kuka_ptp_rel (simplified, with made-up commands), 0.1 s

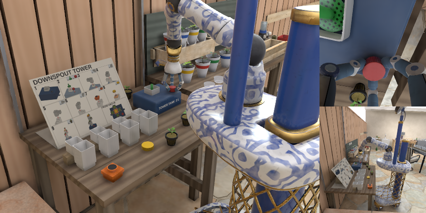R joints -17 63 -33 87 45 43 54, 588 -44 97, 3 0 -100, 1 -100 0, 30, tips 0 -21 145, 22 12 146, -20 12 145. Torso joints 575. Base. Camera -640 733 710, 78 -44 -45, -49 -87 0

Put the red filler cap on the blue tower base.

PTP_REL {A1 -1.44, A2 1.02, A3 -2.25, A4 -0.22, A5 2.06, A6 1.12, A7 11.17}
GRIP(15.4)
